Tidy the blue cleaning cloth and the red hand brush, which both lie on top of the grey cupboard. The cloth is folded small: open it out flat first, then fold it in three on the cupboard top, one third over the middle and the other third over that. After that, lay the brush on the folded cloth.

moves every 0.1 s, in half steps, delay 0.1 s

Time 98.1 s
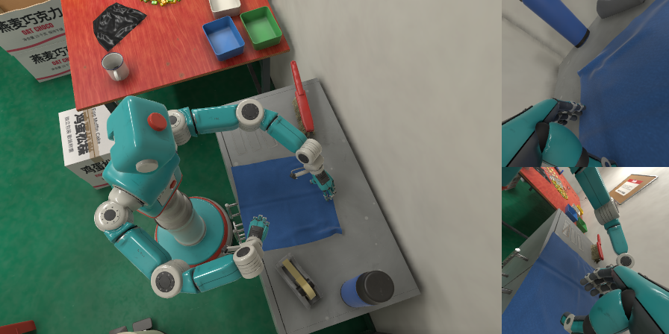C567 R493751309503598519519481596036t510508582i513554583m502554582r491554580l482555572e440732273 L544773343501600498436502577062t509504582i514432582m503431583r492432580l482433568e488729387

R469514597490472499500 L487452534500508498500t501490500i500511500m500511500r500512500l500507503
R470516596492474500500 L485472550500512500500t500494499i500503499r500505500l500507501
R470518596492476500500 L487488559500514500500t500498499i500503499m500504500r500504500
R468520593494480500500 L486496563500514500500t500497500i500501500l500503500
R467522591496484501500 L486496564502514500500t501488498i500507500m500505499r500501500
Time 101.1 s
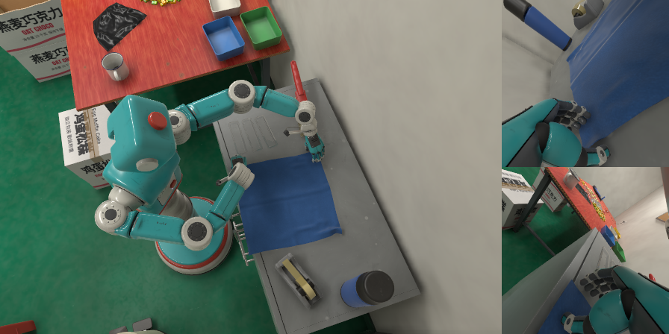C567 R477775363499600505482495598035t510508581i513553583m502553582r491554580l482555572e453737301 L539776375501600499456502590035t510492582i514447582m503447583r492446580l482445572e482732405

hold
Rt500505501i500495500m500495500r500495500l500496500 Lt500495500i500505500m500505500r500505500l500505500
Rt500505500
Ri500495500m500495500r500495500 Lt500495500i500505500m500505500r500505500l500505500
Rt500505500i500495500m500495500r500495500l500496500 Lt500495500i500505500m500505500r500505500l500505500
Rt500505500i500495500m500495500r500495500l500496500 L496500499i500504500m500505500r500505500l500505500
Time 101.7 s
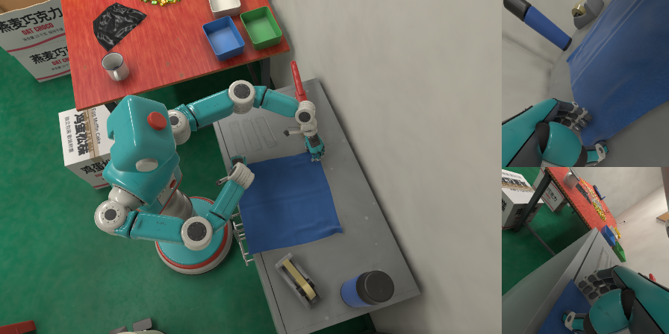C567 R477775363499600505482495598028t510510582i513548583m502548583r491549580l482551572e453737301 L539776375501600499456502590026t510488582i514452583m503452583r492451580l482450572e482732405

Rt501500500i500495500m500495500r500495500 Lt500495500i500504500m500505500r500505500l500505500
Rt500499500i500495500m500495500r500495500l500495500 L496502499t500495500i500504500m500505500r500505500l500505500
Ri500495500m500495500r500494500l500495500 Lt500494500i500504500m500505500r500505500l500505500
Ri500495500m500495500r500494500l500495500 Lt500494500i500504500m500505500r500505500l500505500
Ri500495500m500495500r500494500l500494500 Lt500493499i500504500m500505500r500505500l500505500
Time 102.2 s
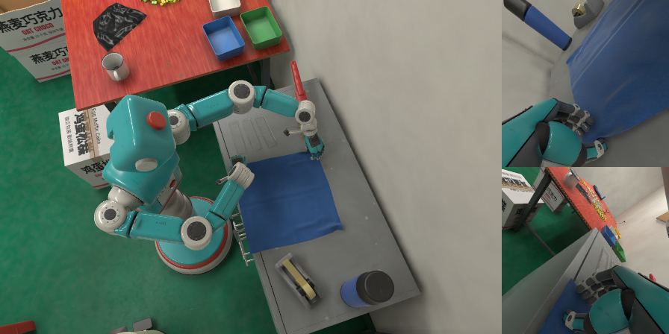C567 R477775363499600505482495598020t510511582i513540583m502540583r491540581l481544572e453737301 L539775376501600499456502590017t510486583i514458583m503459583r492459580l482458572e482732404

Ri500495500m500495500r500494500l500494500 Lt500492499i500504500m500505500r500505500l500505500
Ri500494500m500495500r500494500l501494500 L497502497t499491499i500505500m500505500r500505500l500506500
Ri501494499m500495500r500494500l501494500 Li500505500m500505500r500505500l500506500
Ri501494498m500495500r500494500l500494500 Lt500493500i500505500m500505500r500505500l501506500
Ri500495498m500495500l500494500 Lt500493500i500505499m500505500r500505500
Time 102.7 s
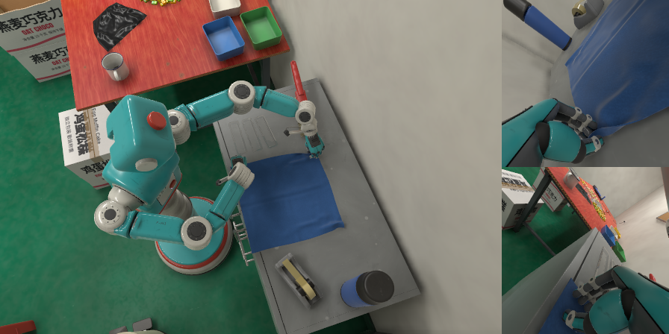C567 R477775363499600505482495598012t510511582i514532583m502533583r491532581l482535573e453737301 L539776376501600499456502590005t510480582i514465583m503466583r492467581l481466572e482732404

Rt500508499i499498499m500499499 Lt500493500i500506499m500505500r500504500
Rt501517496i499495498m501498497l501497499 Lt500491499i500505498
Rt502525493i499492496m501496497 Lt500489499
R498502500t502521493i499491496m501495498 Lt500488497m500502499
L496502499t501480493i498507497m500505497
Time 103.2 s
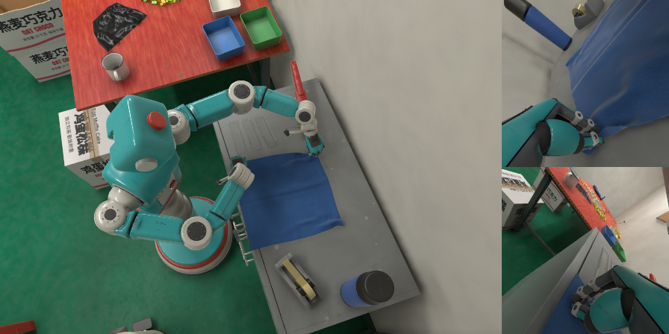C567 R477776363499600505482495598000t509524580i513528581m503528581r491528581l483530572e453738301 L539775376501600499456502590000t510479584i515470582m503470584r492471581l482469572e482732404

Rt501500502i501500500m499500501 L496498499t503471488i497512494m501507496
Rt501500502 Lt504469487i498513493
Rt501502502m499500501 Lm502507496
Rt500503501m500500501
Rt500504500i499498499
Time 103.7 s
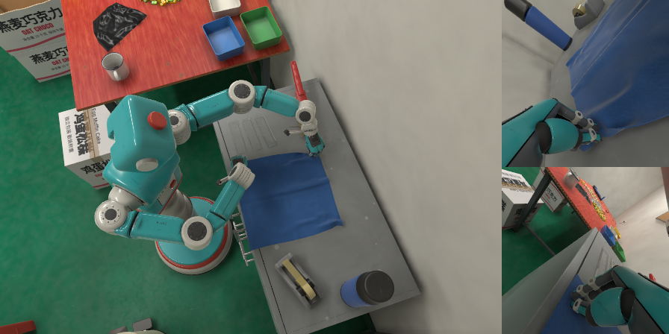C567 R477776363499600505482495598000t510525582i515530582m502529582r491528581l482530572e453737301 L539775376501600499456502590000t510476584i514469582m502471583r492471581l482469572e482732404

R496498499t501500500i499504501m501509500r500508500l499505501
R495486503t501483499i500518501m500527500r500522500l498520501
R494476507t501478499i500519501m500524500l499523500
R494480507498500500500t500484499m500513499l501517499
R494490507496502499500t500494500i499509499m500504499r501508499l501508499
